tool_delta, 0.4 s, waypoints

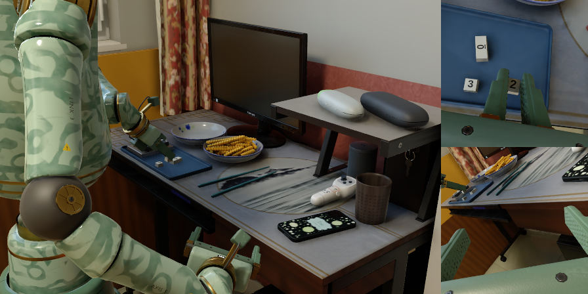R 9 532 889, 13 10 99, 95 27 -16, 110. L -149 521 1354, 55 74 38, 56 0 -83, 15. Base. Camera 579, 0 35 94, 100 1 0

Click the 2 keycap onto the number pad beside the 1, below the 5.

R500500500 L515367499502501497485 B500500500
